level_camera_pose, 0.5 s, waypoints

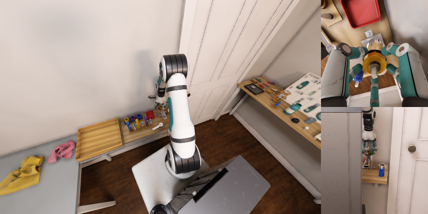R 5 784 643, 0 100 0, 82 0 58, 57, tips 0 -36 147, 35 -12 146, 21 29 147, -21 30 146, -35 -11 147. Camera 900, 0 78 63, 100 0 0
R501696411500600500582500558057t500500500i500500500m500500500r500500500l500500500

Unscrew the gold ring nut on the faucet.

R501696411500600500575500567032t500512497i488504496m490487495r508489496l514505496
